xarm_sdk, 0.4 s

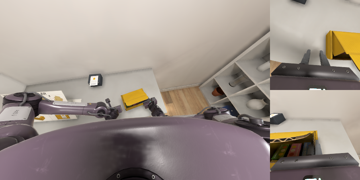R 444 -121 86, 87 27 -41, 31 -95 3, 2. L 338 142 120, 47 9 -88, 26 -96 4, 32. Base. Camera 117 -4 842, 46 -3 -89, -7 -100 0
right.set_servo_cartesian([444.2, -121.2, 85.8, 176.5, -65.6, 21.3])
right.set_gripper_position(16)
left.set_servo_cartesian([338.3, 142.3, 120.0, 177.2, -28.4, 16.5])
left.set_gripper_position(247)
base.move(0.0, 0.0, 0.0)

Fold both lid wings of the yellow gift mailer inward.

right.set_servo_cartesian([444.2, -120.3, 84.2, 176.4, -65.4, 21.5])
right.set_gripper_position(1)
left.set_servo_cartesian([414.0, 169.7, 128.2, 171.4, -5.3, 17.1])
left.set_gripper_position(771)
base.move(-0.2, 0.1, 0.0)
